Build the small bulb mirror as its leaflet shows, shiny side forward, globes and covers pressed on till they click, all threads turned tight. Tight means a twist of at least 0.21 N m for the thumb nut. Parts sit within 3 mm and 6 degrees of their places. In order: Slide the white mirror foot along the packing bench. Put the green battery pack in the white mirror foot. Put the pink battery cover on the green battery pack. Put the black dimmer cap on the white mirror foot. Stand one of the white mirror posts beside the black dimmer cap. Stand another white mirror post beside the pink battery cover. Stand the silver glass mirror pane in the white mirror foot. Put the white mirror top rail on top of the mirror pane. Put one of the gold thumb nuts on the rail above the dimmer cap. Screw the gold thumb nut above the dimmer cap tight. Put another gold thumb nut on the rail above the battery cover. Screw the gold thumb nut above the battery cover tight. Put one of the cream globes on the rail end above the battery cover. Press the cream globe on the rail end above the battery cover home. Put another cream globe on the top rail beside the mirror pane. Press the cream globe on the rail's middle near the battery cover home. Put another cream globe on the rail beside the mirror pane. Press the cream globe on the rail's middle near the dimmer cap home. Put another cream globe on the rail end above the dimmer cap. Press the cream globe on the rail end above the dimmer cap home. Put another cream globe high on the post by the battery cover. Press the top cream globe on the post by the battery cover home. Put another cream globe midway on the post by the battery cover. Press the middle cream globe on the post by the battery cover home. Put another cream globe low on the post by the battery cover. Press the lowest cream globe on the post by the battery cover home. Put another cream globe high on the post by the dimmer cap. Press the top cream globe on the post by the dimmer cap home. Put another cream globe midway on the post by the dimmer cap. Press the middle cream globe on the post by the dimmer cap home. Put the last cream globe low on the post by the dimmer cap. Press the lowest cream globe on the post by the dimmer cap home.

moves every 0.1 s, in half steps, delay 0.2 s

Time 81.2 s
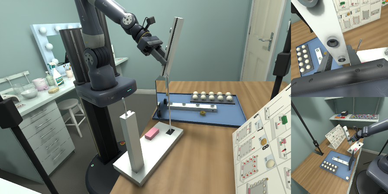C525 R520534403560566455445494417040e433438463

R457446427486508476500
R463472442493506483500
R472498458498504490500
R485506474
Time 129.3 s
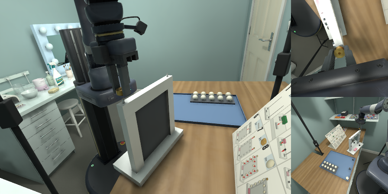C525 R482538343500600501578500437026e451452418

hold
hold
R498506501
R498512501
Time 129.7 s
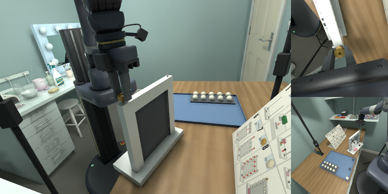C525 R482541343500600501578500437026e451453417

hold
R500504500
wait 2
R500504500500546500500
R500504500500592500500
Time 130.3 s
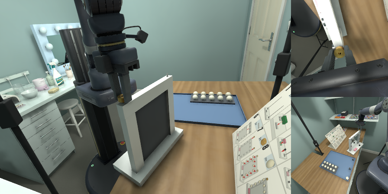C525 R482542343500600501578500437026e451453416

R500504500500608500500
R500504500500608500500
R500504500500608500500
R500504500502610499500
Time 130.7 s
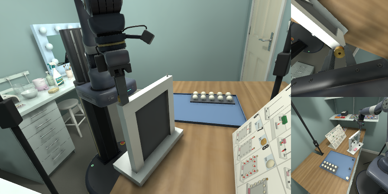C525 R482542343500600500524500403026e451453416

R500504500502610499500
R500504500500608500500
R500504500500610500500
R500504500500610500500
